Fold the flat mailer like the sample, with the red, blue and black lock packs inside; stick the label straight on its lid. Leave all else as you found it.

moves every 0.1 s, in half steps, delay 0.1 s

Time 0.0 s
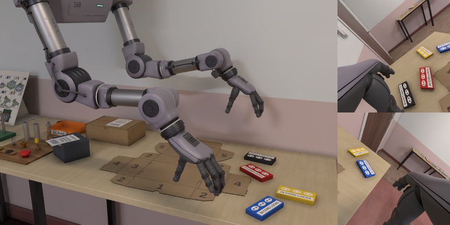C516 R518600441500600500591500459096t515488623i526605624m505606625r484606622l460602603e427547494 L569585549500600500409500541096t515512623i526395624m505394625r484394622l460398603e470545582

hold
B500499502
B500496506
B500492512
B500487518
B500483525
B500480530
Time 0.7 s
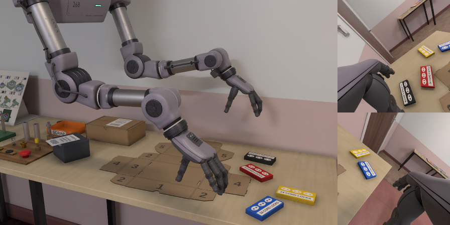C516 R520600442500600500592500462096t515488623i526605624m505606625r484606622l460602603e428547491 L568585552500600500408500538096t515512623i526395624m505394625r484394622l460398603e468545581

B500476536
B500471542
B500468548
B501465552
B501462557
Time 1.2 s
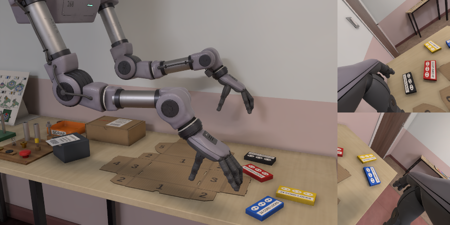C516 R531600446500600500597500477096t515488623i526605624m505606625r484606622l460602603e434547479 L561585562500600500403500523096t515512623i526395624m505394625r484394622l460398603e457545575

B501458562
B501456565
B502454569
B502451573
B502449575
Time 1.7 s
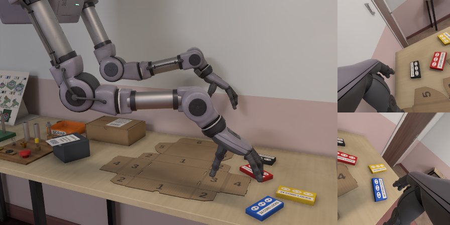C516 R547600456500600500600500501096t515488623i526605624m505606625r484606622l460602603e445547463 L547585576500600500400500499096t515512623i526395624m505394625r484394622l460398603e443545562

B502448577
B502446580
B503444583
B503443585
B503443585
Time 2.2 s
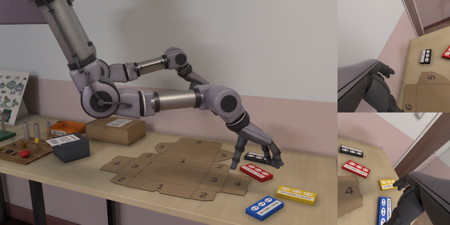C516 R561600470500600500596500528096t515488623i526605624m505606625r484606622l460602603e458547452 L529585586500600500404500472096t515512623i526395624m505394625r484394622l460398603e433545547

B503443585
B503442587
B503442586
B503442586
B503443586
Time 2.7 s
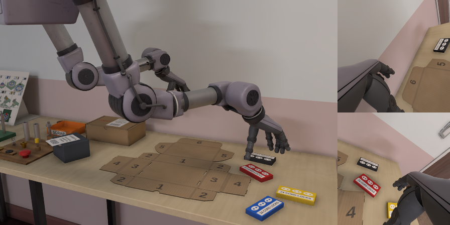C516 R572600492500600500582500557096t515488623i526605624m505606625r484606622l460602603e480547442 L505585591500600500418500443096t515512623i526395624m505394625r484394622l460398603e426545524

B502445583
B502445581
B502448576
B502450574
B502452572
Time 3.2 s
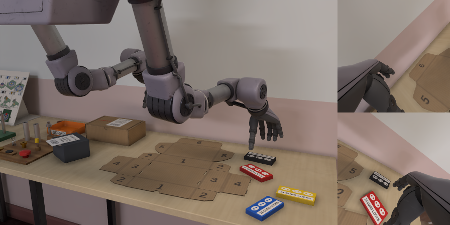C516 R575600514500600500561500579096t515488623i526605624m505606625r484606622l460602603e503547439 L481585589500600500439500421096t515512623i526395624m505394625r484394622l460398603e427545501

B502455568
B502458564
B501461559
B500463555
B500466550
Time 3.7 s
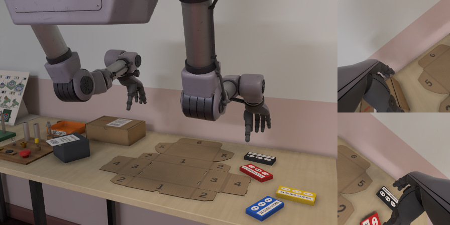C516 R572600535500600500537500593096t515488623i526605624m505606625r484606622l460602603e525547443 L462585582500600500463500407096t515512623i526395624m505394625r484394622l460398603e433545481

B501469546
B501473539
B500477533
B499482528
B499485523
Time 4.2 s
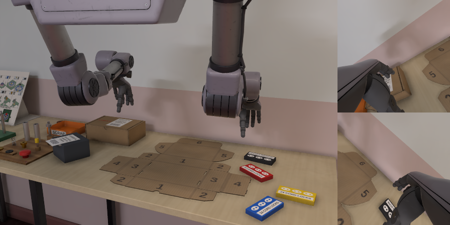C516 R568600546500600500523500597096t515488623i526605624m505606625r484606622l460602603e535547448 L452585575500600500477500403096t515512623i526395624m505394625r484394622l460398603e439545472

B500489516
B500493510
hold
hold
hold
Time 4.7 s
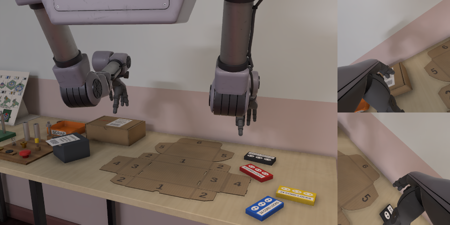C516 R567600549500600500519500598096t515488623i526605624m505606625r484606622l460602603e537547449 L449585573500600500481500402096t515512623i526395624m505394625r484394622l460398603e441545469

hold
hold
Lt517491502i501493497m500497500
Lt548461497i502480490m500484497r499492498l500498499
Lt558432479i503471482m500471491r498479491l499493496
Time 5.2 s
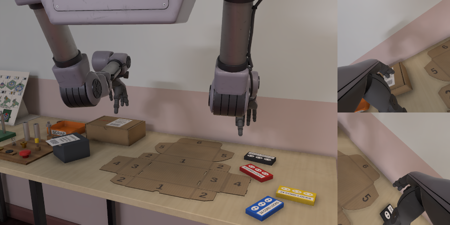C516 R567600549500600500519500598096t515488623i526605624m505606625r484606622l460602603e537547449 L449585573500600500481500402096t527507625i526391623m505391625r484393622l460398603e441545470

Lt535414459i503470476m500463482r497474486l497487489
Lt496423457i502482483m500472481r497474481l497485487
Ll497486487
Lt485482491i500498498r499494495l499494494
Lt491496500i500504504m500507507r500501502l499497497
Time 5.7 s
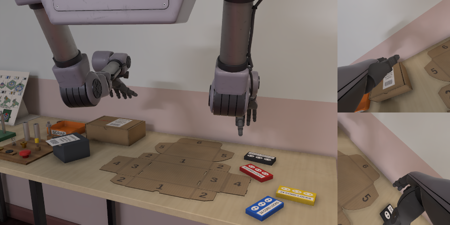C516 R567600549500600500519500598096t515488623i526605624m505606625r484606622l460602603e537547449 L449585573500600500481500402033t563401577i530358598m505348603r480358601l456381589e441545470

Lt492505509i499510510m500547524r503524516l502508506
Lt487513515i497522518m500596505r507578513l509543515
Lt480518514i497525517m500597456r508599473l516576493
Lt480515509m500555438r505568439l513568459
Li499510505l506533452
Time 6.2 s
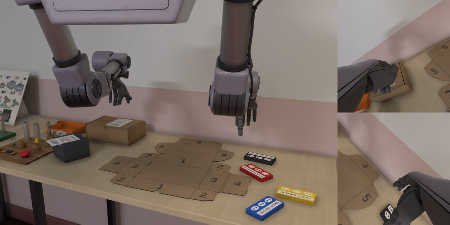C516 R567600549500600500519500598096t515488623i526605624m505606625r484606622l460602603e537547449 L449585573500600500481500402000t543415592i527383618m505458590r489456597l471448595e441545469

Lt495505502i500504502
Lt497502501m500500496r500499495
Li500501500l500500497
L496500500501500502500t499501500r500500499
L488500502506498506500t500500499
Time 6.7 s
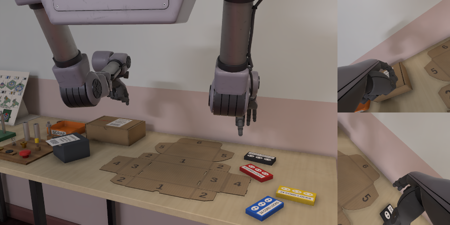C516 R567600549500600500519500598096t515488623i526605624m505606625r484606622l460602603e537547449 L449585573500600500481500402000t533422595i526390621m505460564r489462559l473464555e441545469

L475500505510496510500
L465496508516496516500
L455492509523498524500
L447486507528498530500
L441478506533500534500
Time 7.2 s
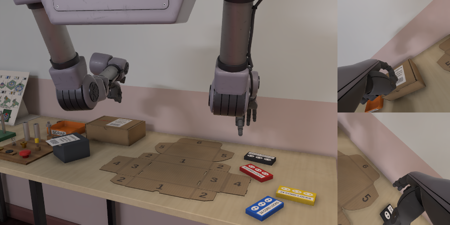C516 R567600549500600500519500598096t515488623i526605624m505606625r484606622l460602603e537547449 L440583575485598514483512402000t533422594i526390621m505460564r489462559l473464554e439547466

L445468504537504541500
L453460502539510545500
L463444512546512541500
L479430528550516531500
L505426534551524524500
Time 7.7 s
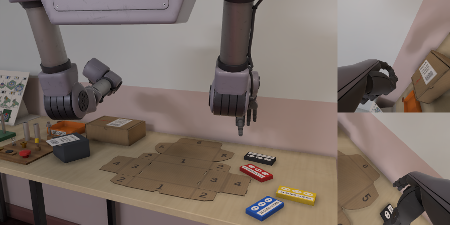C516 R567600549500600500519500598096t515488623i526605624m505606625r484606622l460602603e537547449 L426569580455571554465541416000t533422594i526390621m505460564r489462559l473464554e433550455

L532436528547536517500
L561452523538548506500e452500504
L591462519525558495500e460496518
L613476512511564487500e470494528
L614502495494564485500
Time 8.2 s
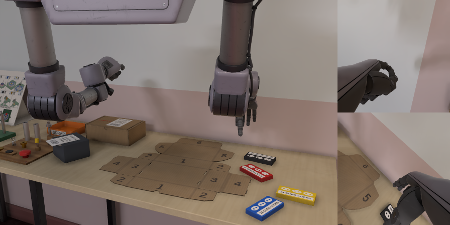C516 R567600549500600500519500598096t515488623i526605624m505606625r484606622l460602603e537546449 L446555587485549586435561454000t533422594i526390621m505460564r489462559l473464554e423550457

L606532477478562489500
L593556461464560493500
L569572452452552497500
L545582445445542504500
L524586441439532509500
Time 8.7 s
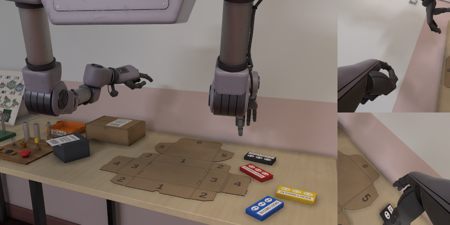C516 R567600549500600500519500598096t515488623i526605624m505606625r484606622l460602603e537547449 L468569577522571567421553470000t533422594i526390621m505460564r489462559l473464554e419548463

L503582441441522513500
L489574444442514515500
L481562451449508515500
L477548460458504515500
L480536468467500512500
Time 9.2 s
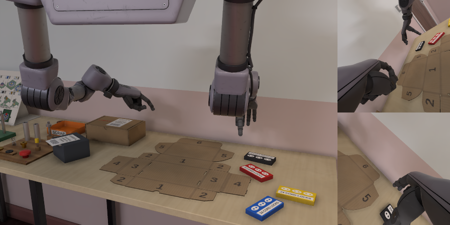C516 R567600549500600500519500598096t515488623i526605624m505606625r484606622l460602603e537547449 L467590561518596521411525463000t533422594i526390621m505460564r489462559l473464554e415546468

L484524477475500509500
L489514485485500506500
hold
hold
hold
hold
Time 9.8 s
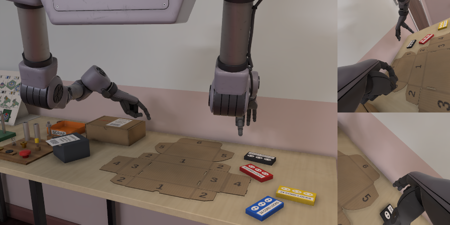C516 R567600549500600500519500598096t515488623i526605624m505606625r484606622l460602603e537547449 L464595556512599506410514459000t533422594i526390621m505460564r489462559l473464554e414545470

Rt517509502i501507497m500503500r500501500
Rt548539497i502520490m500516497r499508497l500502499
Rt558568479i503529482m500529491r498521491l499507496
Rt535586459i503530476m500536482r497525487l497513489
Rt496577457i502518483m500528481r497526482l497515487
Rm500514489l497514487
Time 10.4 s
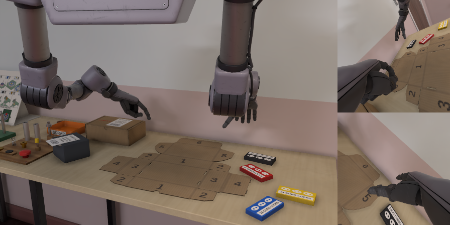C516 R567600549500600500519500598056t581570594i530638603m505643612r481631611l458611597e537547449 L464595556513599506410514460000t533422594i526390621m505460564r489462559l473464554e414545470

Rt485518490i500502498m500505495r499506495l499506494
Rt491504500i500496504m500493506r500498501l499503497
Rt493494509i499490510m500452522r503471518l502492506
Rt487487515i497478518m500404503r507421512l509457515
Rt480482515i497475517m500404454r508403470l516424493
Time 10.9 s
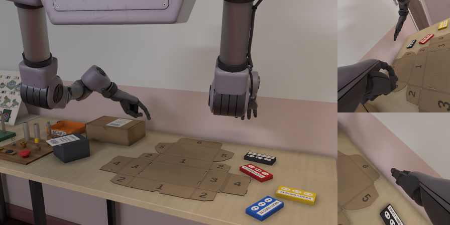C516 R567600549500600500519500598022t558599580i530637603m505634617r481632609l457617592e537547449 L464595556513599506410514460000t533422594i526390621m505460564r489462559l473464554e414545470

Rt480487508m500446441r505435442l513432459
Rt487493502i499490505m500488461r501478451l506467452
Rt495495501i500496502m500500488r500499481
Rt497496501m500500495r500500494
Rt498498501i500499500r500501496l500500497
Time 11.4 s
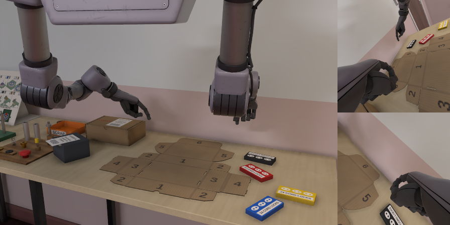C516 R567600549500600500519500598000t535581593i527611621m505540566r489536563l473536557e537547449 L464595556513599506410514460000t533422594i526390621m505460564r489462559l473464554e414545470

R506500499502502499500t499499501
R519500496504506495500
R538498490507512492500
R558492485511518487500
R574486481518520483500
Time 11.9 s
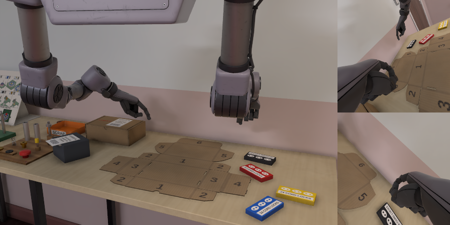C516 R572600547504600504525495597000t533578595i526610621m505540564r489537559l473536554e539548445 L464595556513599506410514460000t533422594i526390621m505460564r489462559l473464554e414545470

R585478475522522478500
R589468470527520475500
R586454470535516473500
R573444470540508473500
R550434471540496473500
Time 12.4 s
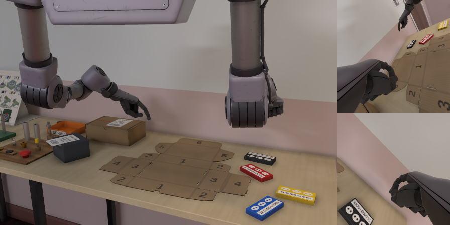C516 R594592542524594523537469588000t533578595i526610621m505540564r489537559l473536554e546550434 L464595556513599506410514460000t533422594i526390621m505460564r489462559l473464554e414545470

R517426493540480473500
R481420520537462472500
R451418532533448472500
R430430523527440475500
R411450509518434476500
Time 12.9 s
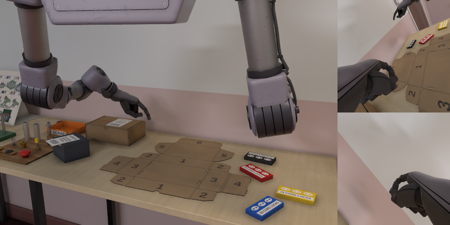C516 R596572544535572560505435576000t533578595i526610621m505540564r489537559l473536554e555550420 L464595556513599506410514460000t533422594i526390621m505460564r489462559l473464554e414545470

R398476491506430478500
R391498474497428483500
R394520454488426484500
R404540437478428485500
R415556419469432485500
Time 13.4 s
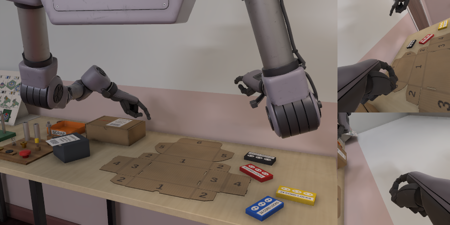C516 R565568538500567574445438556000t533578595i526610621m505540564r489537559l473536554e566546413 L464595556513599506410514460000t533422594i526390621m505460564r489462559l473464554e414545470

R434562408463440487500
R453566400458446487500
R472564398456452488500
R486558398455458486500
R497550405456466488500
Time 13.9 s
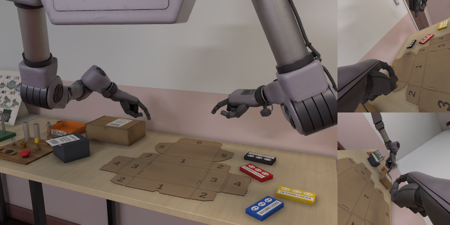C516 R551585511481590540415465538000t533578595i526610621m505540564r489537559l473536554e573542408 L464595556513599506410514460000t533422594i526390621m505460564r489462559l473464554e414545470

R505540415461472488500
R510530428466478489500
R511522443472484491500
R510514460480490493500
R507504480489496497500
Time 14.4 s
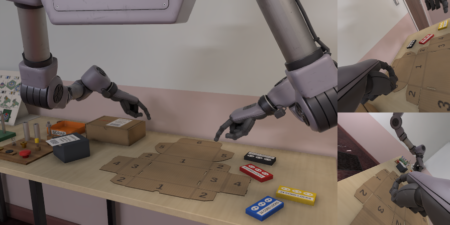C516 R553595490486599507405485527000t533578595i526610621m505540564r489537559l473536554e577540407 L464595556513599506410514460000t533422594i526390621m505460564r489462559l473464554e414545470

hold
hold
hold
hold
hold
R500508500e500508500 L500508500e500508500
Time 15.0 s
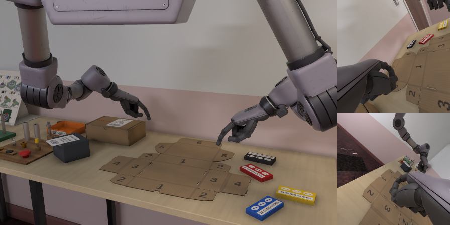C516 R553595489486599504405486527000t533578595i526610621m505540564r489537559l473536554e577540407 L464595556513599506410514460000t533422594i526390621m505460564r489462559l473464554e414545470

R500524500e500524500 L500524500e500524500
R500538500e500538500 L500538500e500538500
R500546500e498544501 L500546500e500544500
R500542500e501542502 L500542500e500542500
R500530500e503534501 L500530500e500534500
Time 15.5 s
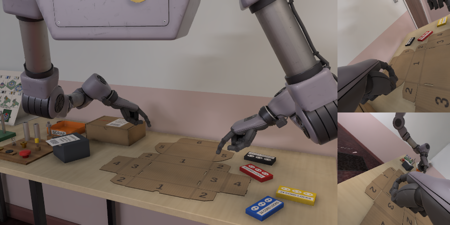C516 R553603489486599504405486527000t533578595i526610621m505540564r489537559l473536554e577547407 L464603556513599506410514460000t533422594i526390621m505460564r489462559l473464554e414552470

hold
hold
hold
R500502500
hold
R501510502 L500510500
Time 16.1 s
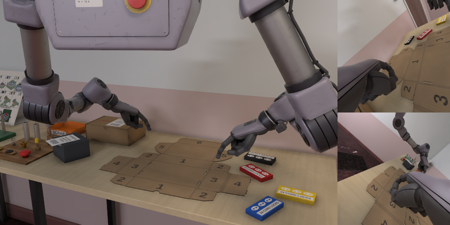C516 R553606489486599504405486527000t533578595i526610621m505540564r489537559l473536554e577551407 L464606556513599506410514460000t533422594i526390621m505460564r489462559l473464554e414556470

R500546504 L497546502
R499580507 L494580501
R499592507 L492592502
R500586509 L495586503500500500500
R501578506 L498578501
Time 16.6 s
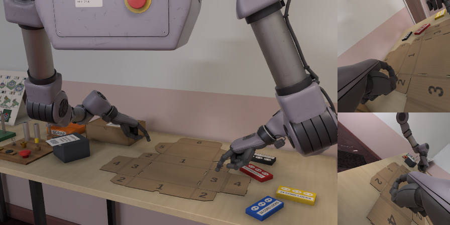C516 R554620490486599504405485527000t533578595i526610621m505540564r489537559l473536554e571555411 L463620556513599506410514460000t533422594i526390621m505460564r489462559l473464554e416556473

R501566502 L500566500
R500544500 L499544498
R500524500 L500524500
L500512500
R496508498 L495510496i500502501
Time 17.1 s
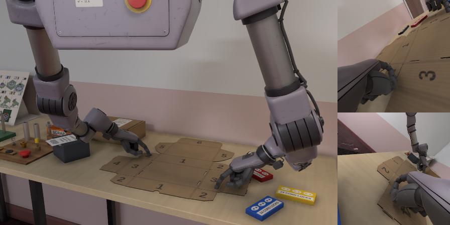C516 R554634491485599504405484527000t533578595i527613620m505540564r489537559l473536554e567557418 L463634557514599506410515460000t533422594i527388620m505460564r489462559l473464554e420553479

R491508496 L484508488
R483508494 L469508478
R471508489i500497502 L448506465
R463508484 L435506454
R469508478i500496502 L435506442i499506503
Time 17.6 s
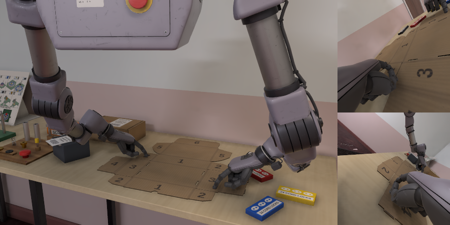C516 R550634490484599505405484527000t533578595i527613620m505540564r489537559l473536554e565558416 L456634553514599506410515459000t533422594i527385619m505460564r489462559l473464554e414556472

R484508477i499494502 L449506435i499507503
R503508473 L467506425i499508504
R518508471i499493503 L481506426i499509504
R526506474 L494506432i499509504
R525506479i499491504 L500508447
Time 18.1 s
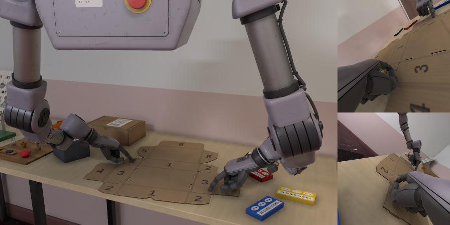C516 R550634486484599505405484527000t533578595i527615620m505540564r489537559l473536554e566557411 L446634537514599507410515459000t533422594i527386620m505460564r489462559l473464554e405559454

R514506485 L501508469
R507504492i499488504 L499506482i499509503
R503498494 L499500489
R503490494i499487504 L500492491i499509503
R503474494i499489504 L499474494i499510503
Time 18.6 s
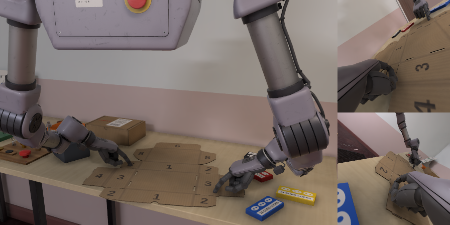C516 R552634484485599504405484527000t533578595i527611621m505540564r489537559l473536554e567556410 L446634532514599506410515459000t533422594i527389621m505460564r489462559l473464554e404559451

R499460498i499492503 L501458493i499508502
R486458508498498497500i500501500 L511450478499500498500i500499499
R473466518498496497500i501507498 L520456459502498495500i501494498
R463474523500496496500i501507497 L528470436502498492500i501493498
R456482527500496496500 L535486420504498491500
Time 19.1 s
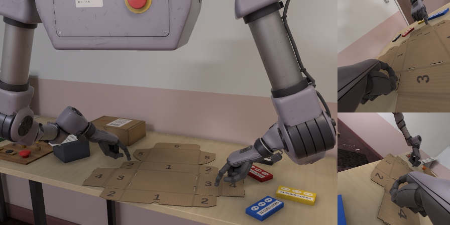C516 R549625486488599503404488526000t533578595i526607623m505540564r489537559l473536554e567556408 L449623526515599507410517459000t533422594i526393622m505460564r489462559l473464554e400559440

R451490530500494496500i500502499 L539492414506498490500
R446494535499494494500 L540494413505498488500
R445496536499494494500 L540494416505496488500
R443496537497494495500 L540494413505496488500
R445496536497494495500 L539494411505498488500
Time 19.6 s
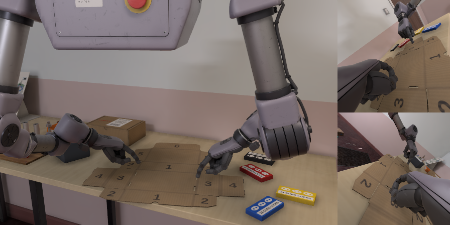C516 R537623493493600502403492521000t533578595i526610621m505540564r489537559l473536554e558560415 L459621506523597511413526458000t533422594i526390621m505460564r489462559l473464554e403557421

R445496536500494496500 L540494413506498490500
R445498536500494496500 L540494416506498490500
R445498536499494494500 L540494413503498489500
R445496536499494494500 L540494413503498489500
R450496533500496496500 L536494422504498491500
